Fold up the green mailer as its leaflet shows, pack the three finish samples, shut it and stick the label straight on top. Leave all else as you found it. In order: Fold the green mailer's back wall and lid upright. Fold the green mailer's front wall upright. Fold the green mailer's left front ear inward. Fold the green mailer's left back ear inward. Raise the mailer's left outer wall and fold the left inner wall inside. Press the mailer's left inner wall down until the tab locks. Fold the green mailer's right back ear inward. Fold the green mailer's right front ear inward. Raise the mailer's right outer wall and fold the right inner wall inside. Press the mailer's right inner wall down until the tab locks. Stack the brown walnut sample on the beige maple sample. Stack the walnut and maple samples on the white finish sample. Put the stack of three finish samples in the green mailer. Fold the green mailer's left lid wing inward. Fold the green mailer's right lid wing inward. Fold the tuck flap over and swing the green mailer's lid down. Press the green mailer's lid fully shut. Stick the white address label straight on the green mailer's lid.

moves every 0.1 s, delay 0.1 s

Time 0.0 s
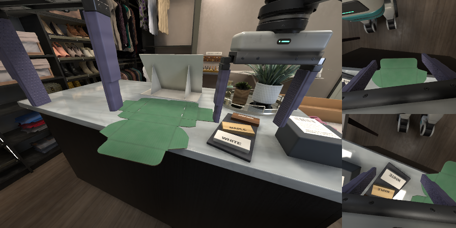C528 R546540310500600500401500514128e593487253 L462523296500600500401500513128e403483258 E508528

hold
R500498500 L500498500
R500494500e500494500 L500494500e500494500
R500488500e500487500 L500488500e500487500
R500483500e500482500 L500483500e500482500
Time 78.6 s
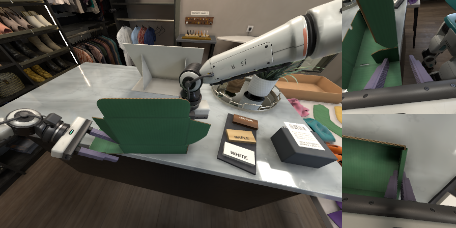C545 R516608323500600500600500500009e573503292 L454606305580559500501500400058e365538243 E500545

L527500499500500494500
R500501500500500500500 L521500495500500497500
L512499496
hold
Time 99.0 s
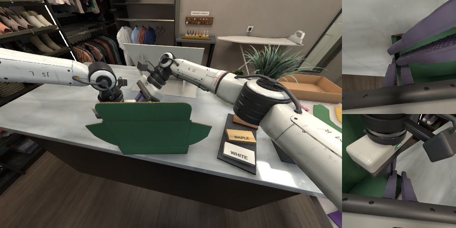C545 R456591333435567464452500588013e550544301 L455607323500600501600500501009e398513284 E500545

R501510501
R501513501
R501515501
R501518501
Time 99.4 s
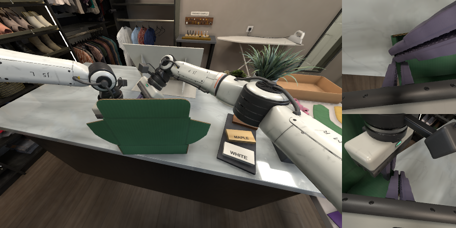C545 R455592333433566465452499588005e550546302 L455608323500600501600500501009e397513284 E500545

R501520501
R501523501
R501525501 L500502500499501500500
R501528501
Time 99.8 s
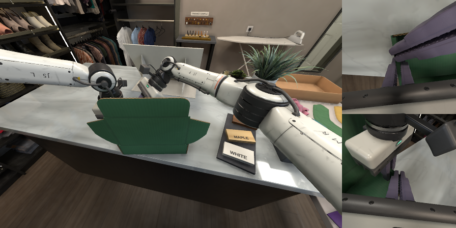C545 R455592334432564465452498588005e550546302 L455608324500600501600500501010e397513284 E500545

R501530501
R501533501
R501534501
hold
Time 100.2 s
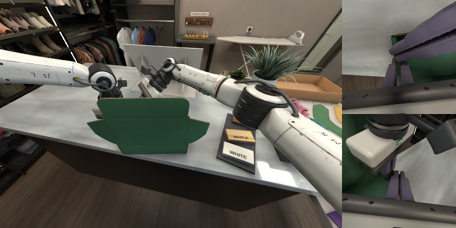C545 R455592334431563465452497588004e550547302 L455608324500600501600500501009e397513285 E500545

hold
R501536501
R501538501
R501539501
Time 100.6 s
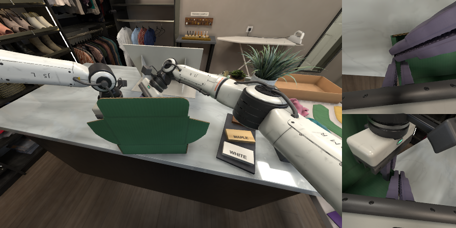C545 R455592334430562464452496588004e550548302 L454608324500600501600500501009e396513285 E500545

R501541501
R498503503499500500500 L498503503499500500500
hold
R497504503500501498500 L498503503500500500500
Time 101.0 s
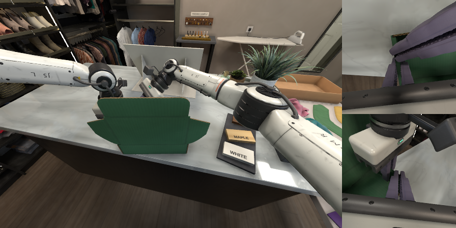C545 R455591334429560463452496587005e551548301 L455608324500600501600500501010e397513284 E500545

hold
hold
R500501500500500496500 L500502501500500500490
R501498500500501493500
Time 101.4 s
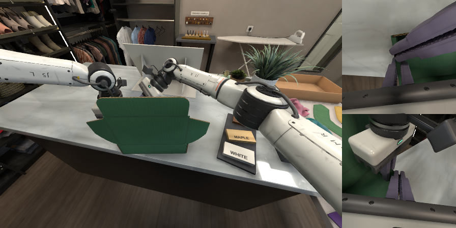C545 R455592334430561464452496588005e551548301 L455608324500600500600500501009e397513284 E500545

R501495499501501493500
R505492500501501494500 L500502502
R525492504500501496500 L505502505500501500500
R546492507500502499500 L510502509500502500500
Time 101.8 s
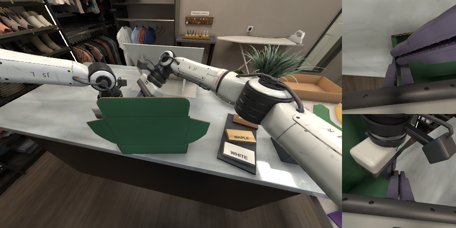C545 R457589334435568465453500588005e550544301 L455608324500600500600500501009e397513284 E500545

R557491509 L514502511500503500500
R558490508499502500500 L514502510500503500500
R555487506e544492494 L513502509
R554486505500501500500 L513502509500502499500
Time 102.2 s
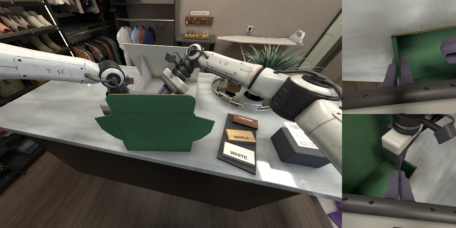C545 R481584337434568468456500590005e571542301 L460608328500600500600500498009e402514287 E500545

R554485505500502500500 L514502509500503499500
R550486504 L513502509
R531492503 L508502505500502500500
L503502502
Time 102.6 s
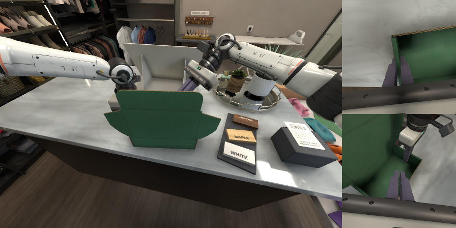C545 R503578339433568470458500591005e588538297 L465607331500600500600500495009e407514290 E500545

hold
R499501500
R503501501500503499525 L500502500500500500517
R516501505500512495500
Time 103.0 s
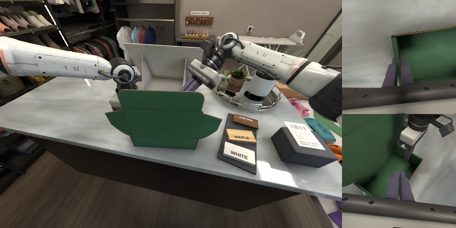C545 R504578339434568469458500591005e589538297 L466607331500600500600500494009e408514291 E500545

R531502508500522491540 L500498500500500500520
R538503509500527489540 L499478499
R539503509500528488540e536481475 L499455499500501499517
R539503508500528489534e530480476 L494450501501507495500
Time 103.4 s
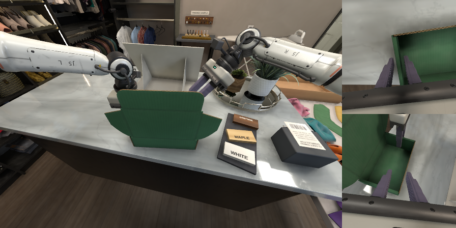C545 R518579342437577491491504600052e603534289 L465601331500600500600500494034e407513289 E500545

R539504507499528490530 L488458504503515490505
R538505506497528490500 L483472507504521487500
R537505505496528491510 L481483509505525485505
R536507504495528492500 L481489509506527484500
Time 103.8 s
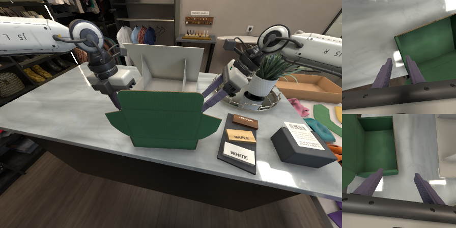C545 R535581345451586514534504594099e615527279 L460585333516599503594485469044e396511281 E500545

R535508502494528493507 L481489508506527483505
R535509500493529495500 L482489506507526483500e478519484
R534509499493529496505 L483490503509526483503
R532509499493528496500 L486491499512525483500
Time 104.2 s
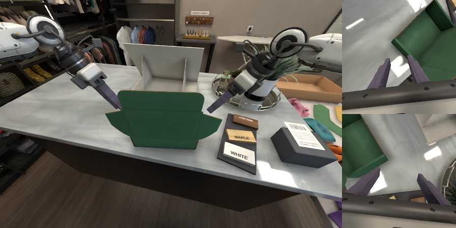C545 R551584345468592523571507570112e620524272 L452580336543590502568469434052e383520273 E500545

R532510498492529496503 L487492495514523482500
R531510497492529496500e502495496 L489493492515521481500
R531510496492528496504e501492496 L491493489516519481503
R531510496492528497500e500495498 L491493487517519481500
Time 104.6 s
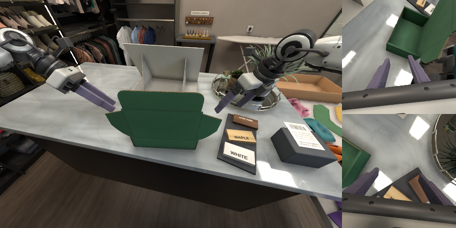C545 R564588344484596523594508532119e622523270 L446576334567575501533472410055e375530265 E500545

R531510496492529497504 L492494484517519480500
R531510496492529497500 L493495478516516478500
R530509496493529496503 L495495471515513475495
R530509495493529496500 L499496461513509472500
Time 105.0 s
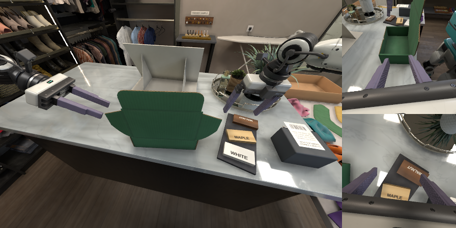C545 R578593342496599516599506488126e622522269 L443573325587550498503491400055e369538255 E500545

R528509495493526497500 L501498457510505472500
R517506497495516498500 L501498473505502482500
R505502499 L501499491
hold
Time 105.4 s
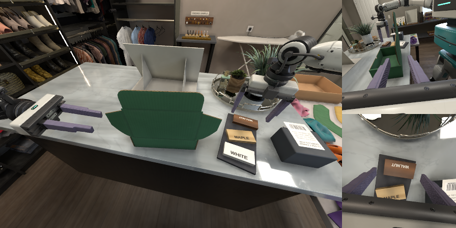C545 R588595341504600507591500457126e621522270 L443572312598520497496504400050e365543242 E500545

hold
hold
hold
hold
R503516503500501500500
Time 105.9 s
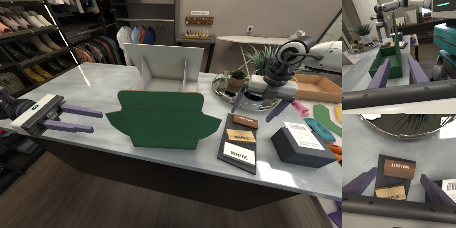C545 R588596341504600507591499458126e621522270 L443572312598520496495503400050e365543242 E500545

R505530505500502500500
R504530504
R502521502
R500511500
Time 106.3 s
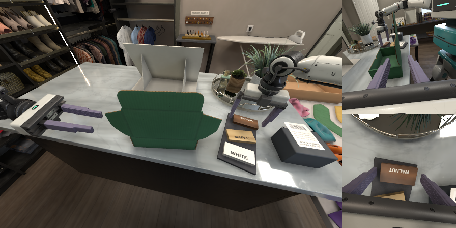C545 R589606342504600507590499456126e620525272 L443572311598520496495503400050e365543242 E500545

hold
hold
R500500500500500500496
hold
hold
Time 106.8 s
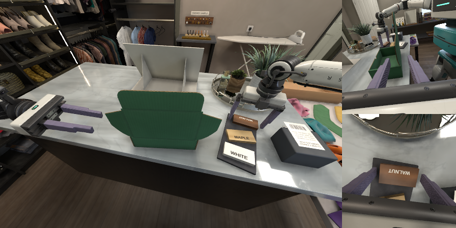C545 R589608342504600507590499456126e621527272 L443572312598520496495503400050e365543242 E500545

R500500500500500500496
hold
R500500500501500500496
Re500496499
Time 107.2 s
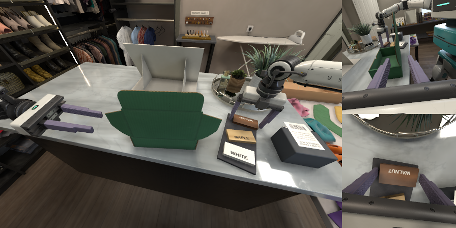C545 R589608342504600507590499456118e621527272 L443572312598520496495503400050e365543242 E500545

R501500500500500500496
hold
R500500500500500500496
hold
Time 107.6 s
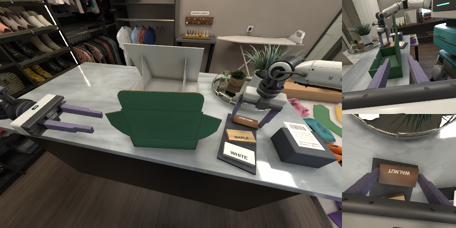C545 R589608342505600508590499456110e621526272 L443573312598520496495503400050e365543242 E500545

R500500500500500500496
hold
hold
hold
R500500500500500500496
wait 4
R500499500
hold
hold
hold
R497484495500498500504
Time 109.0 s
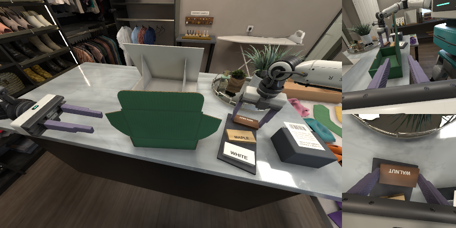C545 R589608342505600508590499457105e621526272 L443573312598520496495503400050e365543242 E500545

R492471489500495500500
R484478478500490500500
R479493469499486500500
R476499466499485500500
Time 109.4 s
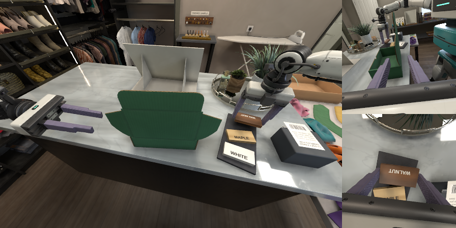C545 R585600337504600509593499464104e623523269 L443573312598520496495503400050e365543242 E500545

R476500467499485501500
R482504475499489501500
R490509485499494500500
R496512493499497500500
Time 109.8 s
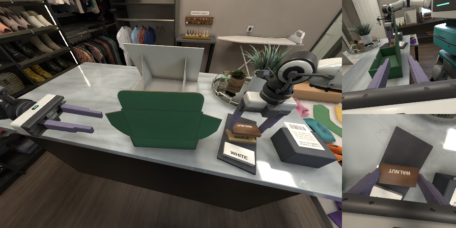C545 R576600324502600509599499484104e626524264 L443572312598520496495503400050e365543242 E500545

R499511498500499501516
R500507500
R500502500500500500500
hold
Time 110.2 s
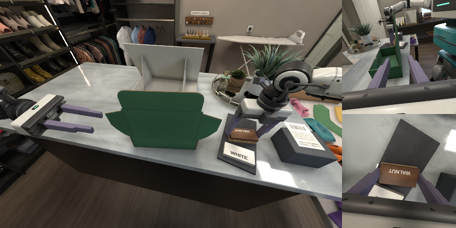C545 R575605322501600509599500487104e626525264 L443573312598520496495503400050e365543242 E500545

hold
hold
R500501500
R500507500e499498501
R500512500
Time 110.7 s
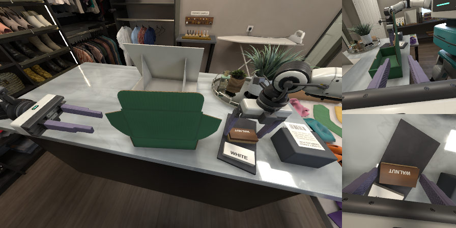C545 R575605322501600508599500487120e626525264 L443573312598520496495503400050e365543242 E500545

R500509500
hold
hold
R500499500500500500494
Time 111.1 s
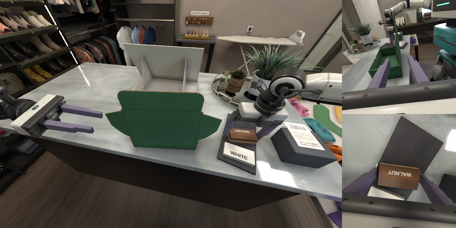C545 R575608322501600508599500487120e626526264 L443573312598520496495503400050e365543242 E500545

hold
R500500501500500500494
hold
R500500500
R500500500500500500494
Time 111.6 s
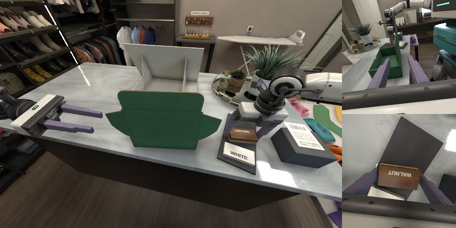C545 R575608322501600508599500487114e626526265 L443573312598520496495503400050e365543242 E500545

hold
R500500500500500500494
hold
R500500500500500500494
hold
R500500500500500500494
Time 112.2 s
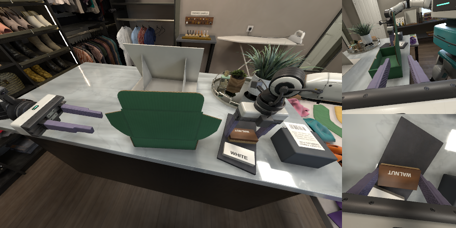C545 R575608322501600508599500487105e626526265 L443573312598520496495503400050e365543242 E500545

hold
R500500500500500500494
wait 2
R498485496500502500490
R495472490500504500500
R489477479500509500500
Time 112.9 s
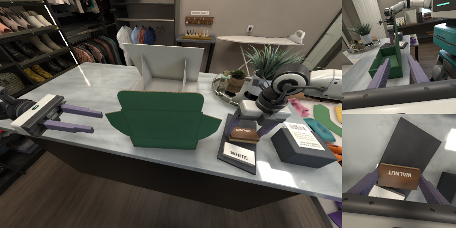C545 R574604321501600509599500485104e626525264 L443573311598520496495503400050e365543242 E500545

R485491470500513500500
R483498466500514500500
R484501467499514500500
R488505477499510500500e499497501
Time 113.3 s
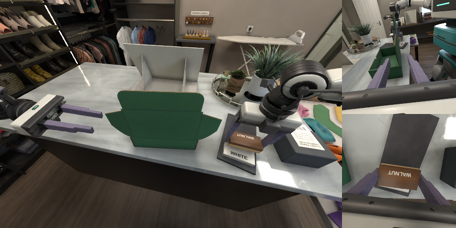C545 R568600308503600509594500467104e627523261 L443573312598520496495503400050e365543242 E500545

R493508488499505500500e499498502
R497510495e500502502
R499511499500501500516e499503503
R500507500e500501501
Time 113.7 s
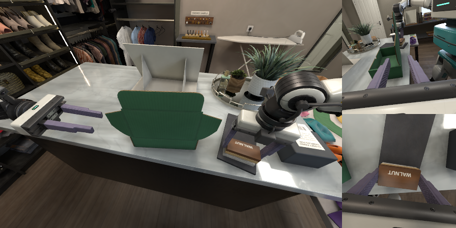C545 R565603303504600508591499460104e627523262 L443573312598520496495503400050e365543242 E500545

hold
hold
R500501500
R500507500
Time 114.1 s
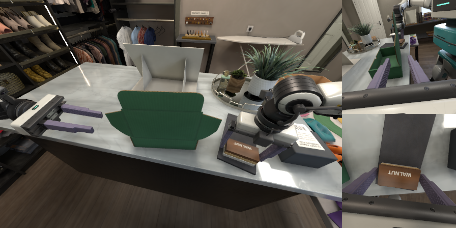C545 R565605303504600508591500459120e627523262 L443573312598520496495503400050e365543242 E500545

R500512500
R500509500
R500503500
hold
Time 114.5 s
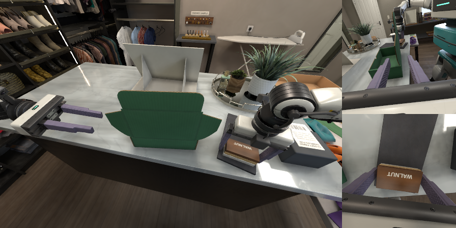C545 R565608303504600508591499459120e627524263 L443573312598520496495503400050e365543242 E500545

R500500500500500500470
hold
hold
hold
hold
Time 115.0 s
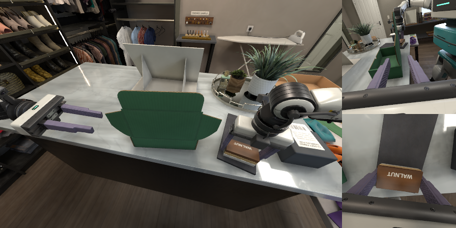C545 R565608303504600508591499459105e627525263 L443573312598520496495503400050e365543242 E500545

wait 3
R500480502
R499461505500499500500
R495457516500495500500
R492465528500492500500e486482513
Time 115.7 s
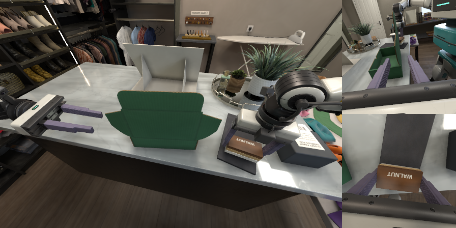C545 R565600304504600508592500460105e627522262 L443573312598520496495503400050e365543242 E500545

R490475537500490500500e482484519
R489481541500489500500e480488522
R488484543500488500500e478492524
R486484543501488500500e476493524
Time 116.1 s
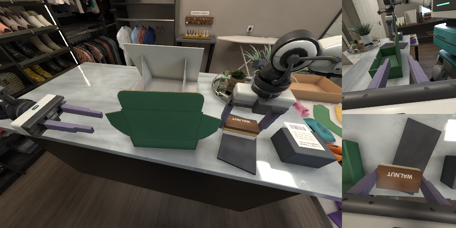C545 R561588319503600507596499473105e619516269 L443573312598520496495503400050e365543242 E500545

R480485539501489500500e473493524
R473487534501491500500e470494524
R465491524501493500500e468493522
R458494513501495500500
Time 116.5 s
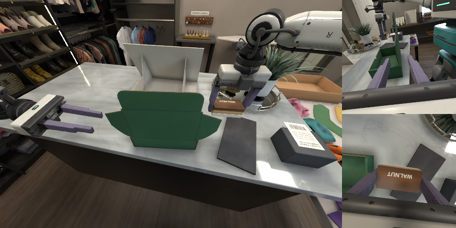C545 R552581336502600507599499490105e607513281 L443573312598520496495503400050e365543242 E500545

R454497504
R453499497
R453500495
R454501494
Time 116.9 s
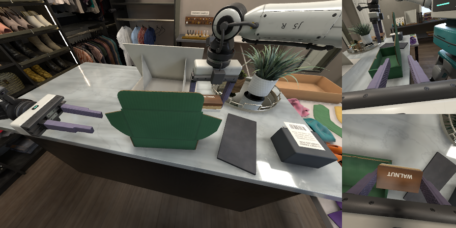C545 R533580339502600508600499494105e592510289 L443573312598520496495503400050e365543242 E500545

R454503493
R454505491
R455507490
R459508489
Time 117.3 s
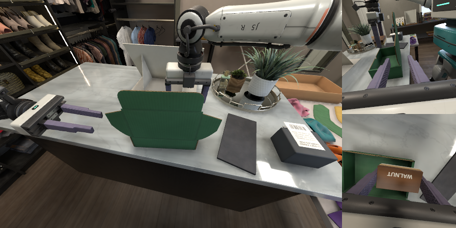C545 R512581336502600508600499494105e577510294 L443573312598520496495503400050e365543242 E500545

R475505493
R491501498
hold
hold
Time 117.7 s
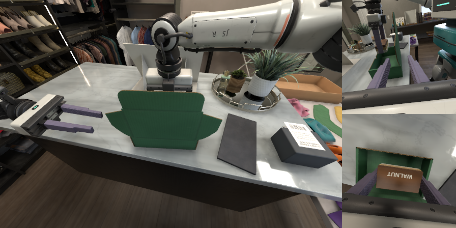C545 R500584333502600508600499494105e568511296 L443573312598520496495503400050e365543242 E500545

hold
hold
R502519501
R503538502
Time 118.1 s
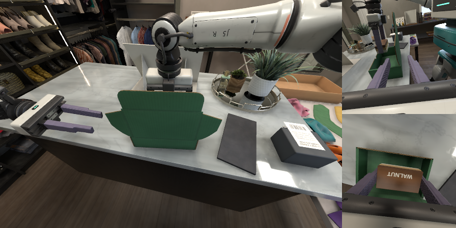C545 R500584333501600509600499494105e568511296 L443573312598520496495503400050e365543242 E500545

R503546502e501518506
R501543501e499516505
R500532499
R500521500
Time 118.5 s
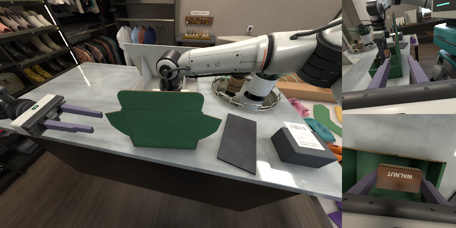C545 R501604333501600508600499494105e568518299 L443572312598520496495503400050e365543242 E500545

R500515500
R500512500500501500518
R500506500
hold
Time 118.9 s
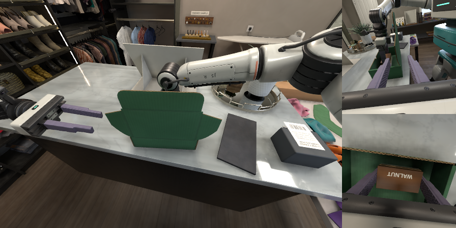C545 R501610334501600509600499493105e567522300 L443572312598520496495503400050e365543242 E500545

hold
hold
hold
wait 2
R500474500
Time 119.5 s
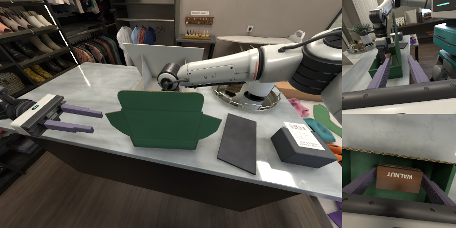C545 R501610334501600508600499493123e567522300 L443573312598520496495503400050e365543242 E500545

R501449501501499500495
R508441501503493501500
R517448501504486502486
R529464504507478503500
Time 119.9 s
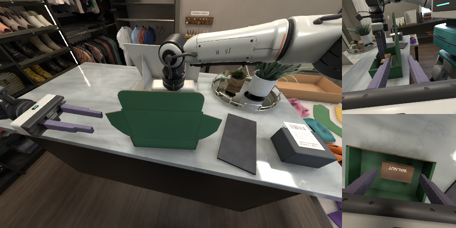C545 R504590334499599512600501501109e571514297 L443573312598520496495503400050e365543242 E500545

R537479505509472503490
R540487505510469504500
R539489505511469505491
R537491502511469506500e558515469
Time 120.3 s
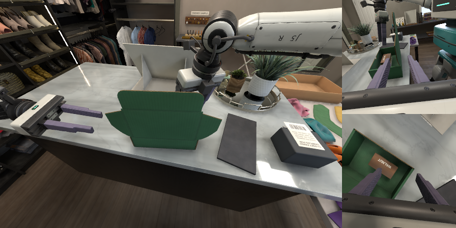C545 R520580336486596523590503543090e593512289 L443572312598520496495503400050e365543242 E500545

R535492498512470508492
R532493492512473513500
R529493487512474517492
R526493484512475520500
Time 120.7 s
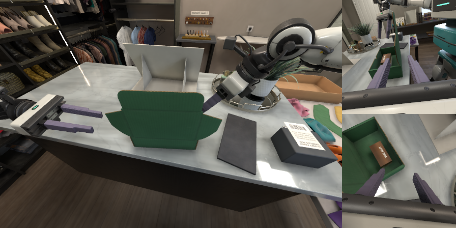C545 R534577334459587528563504577074e619522273 L443573312598520496495503400050e365543242 E500545

R524493480512477521493
R522493476512478522500
R519493471511479523500
R512494460510481524500
